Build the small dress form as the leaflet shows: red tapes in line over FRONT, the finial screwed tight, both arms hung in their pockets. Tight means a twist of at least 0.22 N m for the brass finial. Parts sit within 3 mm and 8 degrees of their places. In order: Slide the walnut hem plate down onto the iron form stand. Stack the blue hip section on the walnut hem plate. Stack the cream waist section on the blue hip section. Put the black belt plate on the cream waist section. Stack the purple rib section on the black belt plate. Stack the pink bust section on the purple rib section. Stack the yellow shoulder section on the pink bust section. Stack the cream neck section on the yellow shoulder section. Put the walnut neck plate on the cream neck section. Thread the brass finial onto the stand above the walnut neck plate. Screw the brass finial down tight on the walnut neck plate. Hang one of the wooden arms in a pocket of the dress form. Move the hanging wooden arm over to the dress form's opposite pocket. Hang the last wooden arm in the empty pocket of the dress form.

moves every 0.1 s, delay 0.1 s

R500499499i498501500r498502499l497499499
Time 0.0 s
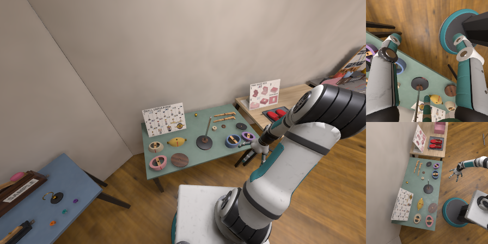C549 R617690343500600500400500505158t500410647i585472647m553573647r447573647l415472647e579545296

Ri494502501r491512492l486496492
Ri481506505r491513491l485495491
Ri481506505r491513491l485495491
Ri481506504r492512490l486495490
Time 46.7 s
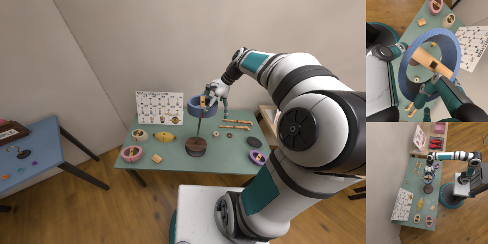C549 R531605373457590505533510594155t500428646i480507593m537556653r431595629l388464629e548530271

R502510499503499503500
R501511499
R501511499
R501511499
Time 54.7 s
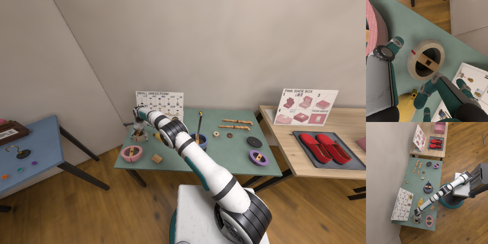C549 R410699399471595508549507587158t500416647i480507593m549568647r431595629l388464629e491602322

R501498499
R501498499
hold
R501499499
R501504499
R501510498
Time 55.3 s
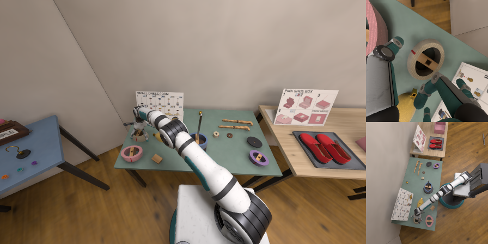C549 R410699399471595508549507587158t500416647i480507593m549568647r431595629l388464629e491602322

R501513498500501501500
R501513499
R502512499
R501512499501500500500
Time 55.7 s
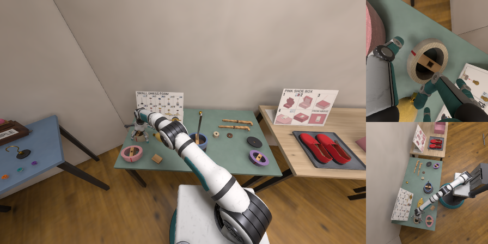C549 R410705399470595508550508586158t500416647i480507593m549568647r431595629l388464629e490605322

R501513498
R501513498
R501511499
R501509499
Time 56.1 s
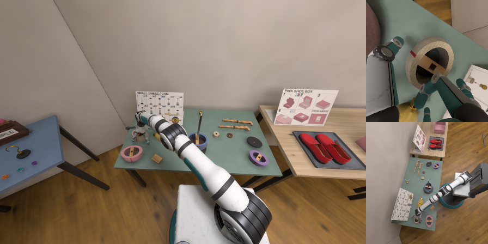C549 R410710399471595509550507586158t500416647i480507593m549568647r431595629l388464629e490609322

R501504499
R502501499
hold
hold
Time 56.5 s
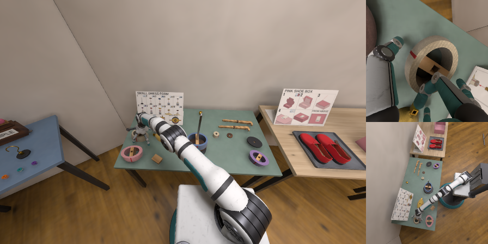C549 R410714399471595509550507586158t500416647i480507593m549568647r431595629l388464629e490612323

Rt500508500m496495500
Rt500517502m489484504
Rt500517502m489484503
Rt500515500m495493504
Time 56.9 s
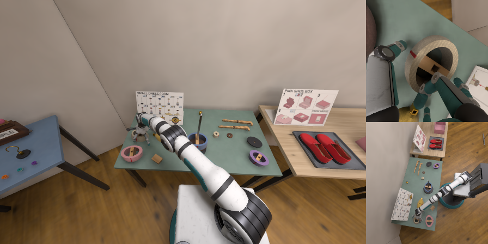C549 R410713399470595509550507586158t500428648i480507593m543559649r431595629l388464629e490612323

Rt500510499m495494503
Rt500508498m495493503
Rm493490502
Rt500504499m493490502
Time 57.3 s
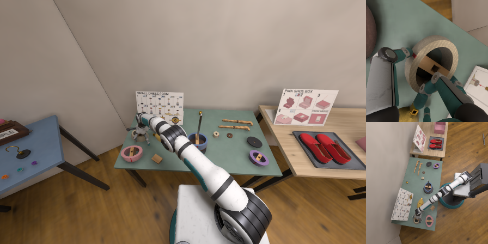C549 R410713399470595509550507586142t500441647i480507593m536550653r431595629l388464629e490612323

Rt500508498m492489501
Rt500512497m491488501
Rt500514496
Rt500516497
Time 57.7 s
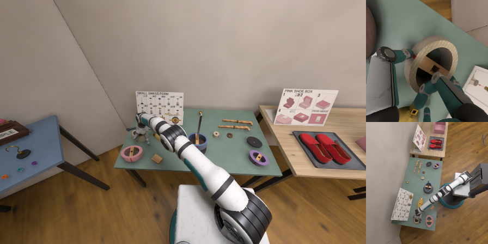C549 R410713399470595510550507586140t500444645i480507593m535550654r431595629l388464629e490611323

R501498499t500516498
R501490499t500515500
R502480499
R505464500
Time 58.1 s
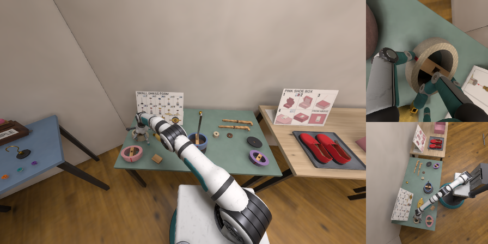C549 R410711399471595509550507586139t500448646i480507593m534553654r431595629l388464629e490610322

R510451500500498500500
R519443499499496500500
R527442498499496499500
R533443498499496499500
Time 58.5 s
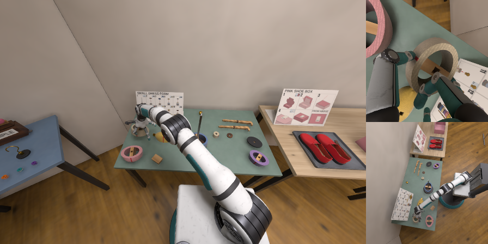C549 R416691399470595508547507588139t500448647i480507593m533554654r431595629l388464629e493594321

R536445496499495499500
R537446494499495499500
R538447493499496500500
R539448492499496500500
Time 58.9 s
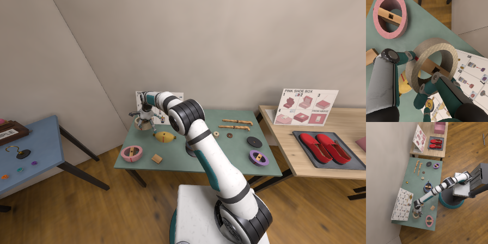C549 R432666397470595505540508591139t500448647i480507593m533554654r431595629l388464629e505568316

R541449492500496500500
R542450491500496500500
R542450489500497500500
R543451488499497500500
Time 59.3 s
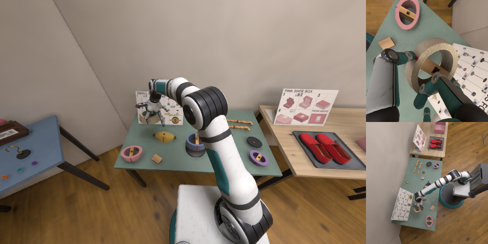C549 R447648394470595504536508593139t500448647i480507593m533554654r431595629l388464629e514555310

R543452488499497500500
R544454488500497500500
R545455487
R547457485500498500500
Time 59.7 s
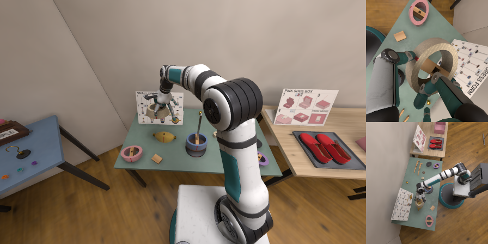C549 R465628389469595503532507594139t500448647i480507593m533554654r431595629l388464629e526543300

R549459484
R551462484
R553465484500499499500
R556470483
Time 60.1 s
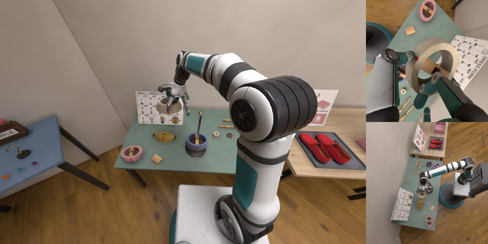C549 R486612383469595503531507595139t500448647i480507593m533554654r431595629l388464629e536535287

R558476483
R560483483499501499500
R561490484500502499500
R557499487500503499500
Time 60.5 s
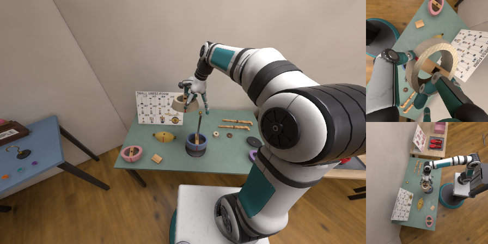C549 R513603375470595504531506595139t500448647i480507593m533554654r431595629l388464629e545530273

R550506489499503500500
R537509493499502500500
R524508496500502500500
R513504498
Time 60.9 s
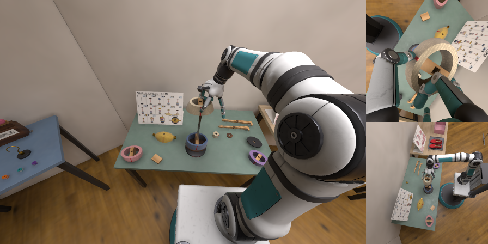C549 R529606372469595504535507594139t500448647i480507593m533554654r431595629l388464629e547529269

R506501498
hold
R501499499
hold
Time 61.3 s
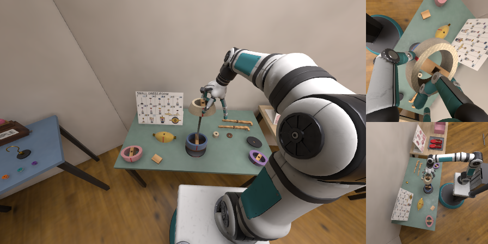C549 R530607372469595504535507593139t500448647i480507593m533554654r431595629l388464629e547529269

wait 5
R501500498
hold
R501499499
hold
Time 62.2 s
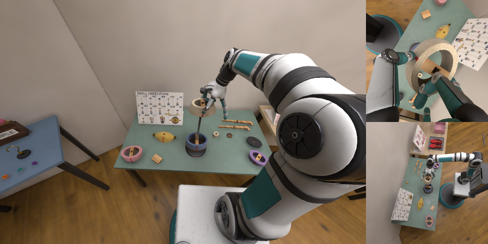C549 R530607372470595504535507593139t500448647i480507593m533554654r431595629l388464629e547529269

R501499499
R501504497501500501500
R500510496502500502500
R500512496502500502500
R500512497
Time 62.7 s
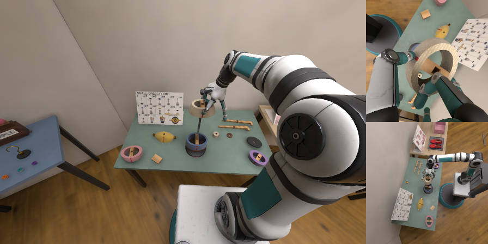C549 R530609372468595505535506594139t500448647i480507593m533554654r431595629l388464629e547529269

R501511498501500501500
R501511499
R501510499
R501511499
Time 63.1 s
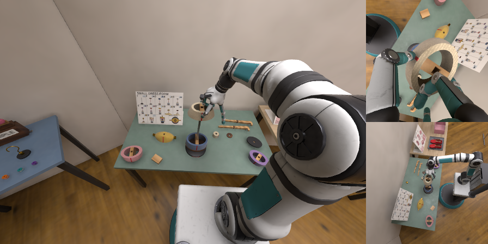C549 R530615371467594507535505594139t500448647i480507593m533554654r431595629l388464629e547529269

R501511499500500501500
R502513499500500502500
R502518500500500505500t500492500
R502518500501499507500t500488499
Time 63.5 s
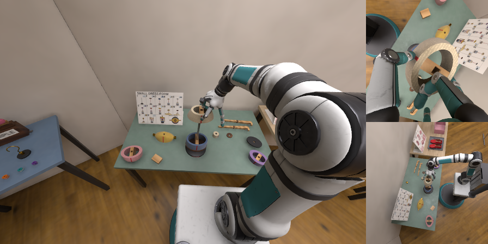C549 R530620371466594506534506594139t500448647i480507593m534553654r431595629l388464629e548529271

R502519499501499509500t500487498
R502521497501500509500t500496499
R502523496500500507500t500504500
R501526496500499506500t500507501
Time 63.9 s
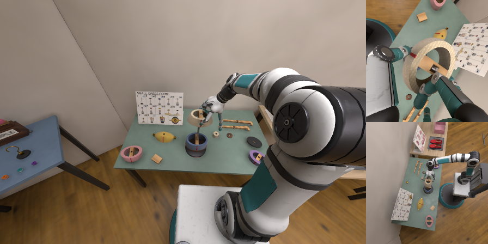C549 R530630372454588508533509594144t500436645i480507593m532549654r431595629l388464629e549531276

R500534497
R500541497t500503501
R500545497t500503500
R500547497t500506500i501500502
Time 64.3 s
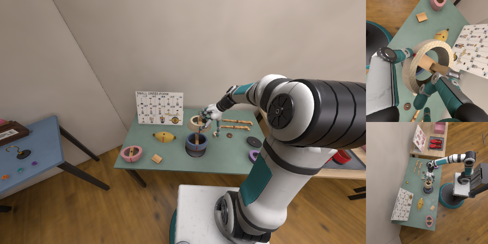C549 R530643372450586507532511594140t500441647i480507592m531548654r431595629l388464629e550533283

R500548497t500508499
R500548497t500510499i502499503
R500547497t500509498
R500543497i503499503
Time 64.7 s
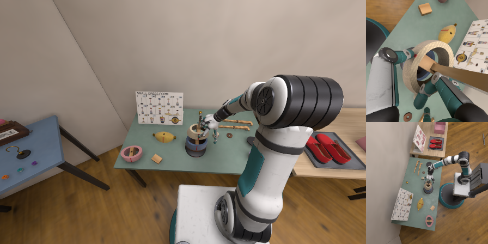C549 R530663372450586507532511594138t500445646i480507593m531550654r431595629l388464629e552538295

R500535497
R500526498
R500518498
R500513498
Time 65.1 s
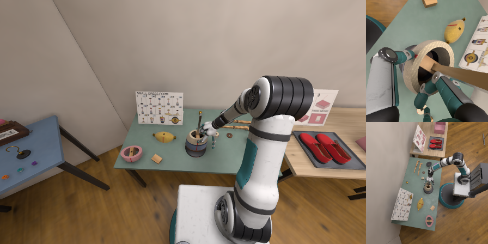C549 R530678371449586507532511594138t500446646i481506593m533550654r431595629l388464629e553544305

R499507499
hold
hold
Rt500480500i498501499m507508497
